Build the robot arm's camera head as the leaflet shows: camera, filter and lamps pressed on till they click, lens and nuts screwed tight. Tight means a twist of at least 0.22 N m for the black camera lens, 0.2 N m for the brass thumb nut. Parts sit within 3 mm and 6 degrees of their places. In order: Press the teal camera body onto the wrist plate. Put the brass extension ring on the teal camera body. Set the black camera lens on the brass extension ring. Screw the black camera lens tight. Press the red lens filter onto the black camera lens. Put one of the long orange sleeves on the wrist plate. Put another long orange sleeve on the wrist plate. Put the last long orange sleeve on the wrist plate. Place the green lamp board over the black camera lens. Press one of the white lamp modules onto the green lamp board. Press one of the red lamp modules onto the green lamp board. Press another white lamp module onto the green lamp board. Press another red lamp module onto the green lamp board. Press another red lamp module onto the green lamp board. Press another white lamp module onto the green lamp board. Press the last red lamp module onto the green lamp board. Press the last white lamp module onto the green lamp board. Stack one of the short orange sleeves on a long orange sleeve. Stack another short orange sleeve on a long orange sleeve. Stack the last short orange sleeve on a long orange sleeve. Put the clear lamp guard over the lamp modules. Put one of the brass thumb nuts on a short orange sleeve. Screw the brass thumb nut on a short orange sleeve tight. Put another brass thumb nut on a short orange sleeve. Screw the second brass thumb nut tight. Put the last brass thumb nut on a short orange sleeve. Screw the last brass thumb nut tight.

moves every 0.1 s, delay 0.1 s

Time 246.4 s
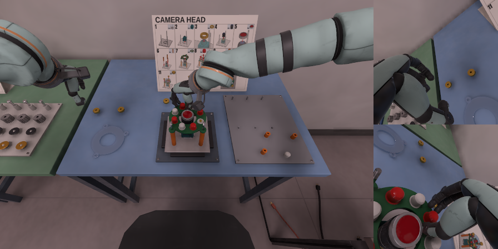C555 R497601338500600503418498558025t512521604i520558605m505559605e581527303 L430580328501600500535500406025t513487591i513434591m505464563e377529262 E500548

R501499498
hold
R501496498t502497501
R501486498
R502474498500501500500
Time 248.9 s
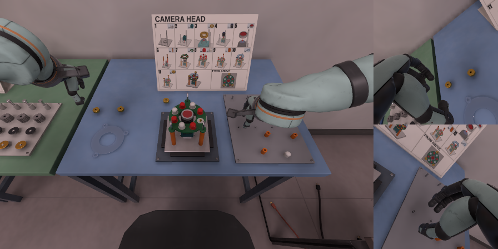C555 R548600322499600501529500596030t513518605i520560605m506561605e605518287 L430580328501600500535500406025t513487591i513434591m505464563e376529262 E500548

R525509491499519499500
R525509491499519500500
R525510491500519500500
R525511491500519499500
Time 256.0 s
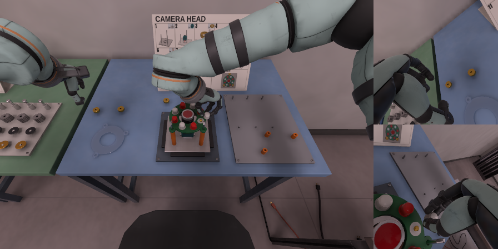C555 R514596325500600500594500533008t512528604i520545605m505553605e559521305 L430580328500600500535500406025t513487591i513434591m505464563e377529262 E500548

R497500498
Rt499506499i499500500m500494498
hold
hold
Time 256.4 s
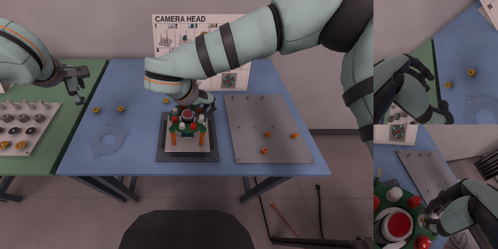C555 R511596324500600500594501534009t512528604i520545605m505553605e555522305 L430580328500600500535500406025t513487591i513434591m505464563e377529262 E500548

Rt500506498
R501500500501500499500
R501503501501500498500
R501504500500500498500
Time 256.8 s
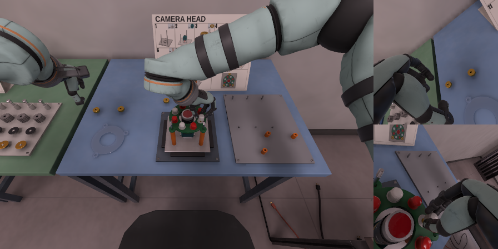C555 R511597325501600500594499534009t511528604i519545605m505553605e555522305 L430580328501600500535500406025t513487591i513434591m505464563e377529262 E500548

R501505499
R501504499
hold
hold
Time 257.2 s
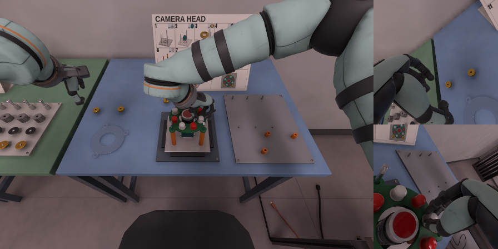C555 R511599325502600500594498534009t511528604i519545605m505553605e553524305 L430580328501600500535500406025t513487591i513434591m505464563e377529262 E500548

hold
hold
hold
R502499499
hold
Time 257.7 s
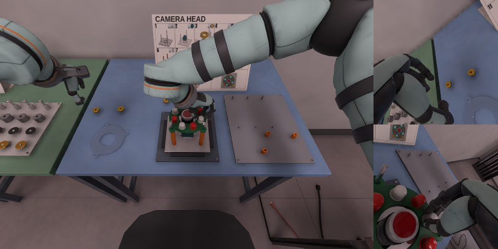C555 R511599325502600500594498534009t511528604i519545605m505553605e553524305 L430580328501600500535500406025t513487591i513434591m505464563e377529262 E500548

hold
R502500499
R502501499
R501501499
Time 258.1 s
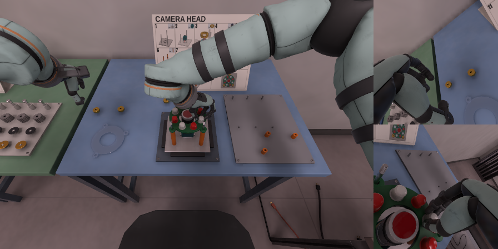C555 R512599325502600500594498534009t512527604i519545605m505552605e554524305 L430580328501600500535500406025t513487591i513434591m505464563e377529262 E500548

R501502499t500508498m500494497
Rt501509497m500493497
Rt501510497i500499499
hold
Rt500508498i500499500m500495498
Rt500502499m500498499
Rt500499500i500501500m500501500
Rt500499500i500502500m500501500
